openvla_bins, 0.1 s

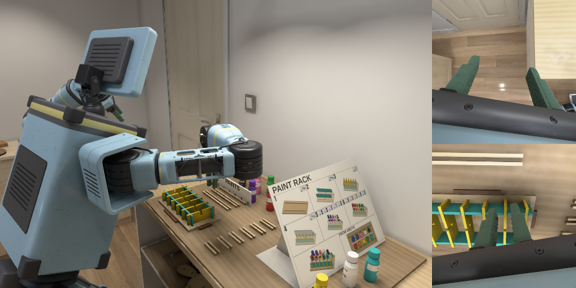R -15 160 1194, 1 95 31, 74 20 -65, 20. L -476 -141 1485, 40 65 65, 35 54 -76, 70. Base. Camera 651, -1 -95 -30

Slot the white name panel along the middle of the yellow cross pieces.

128 128 128 128 128 128 47 128 128 128 128 128 128 163 129 126 130
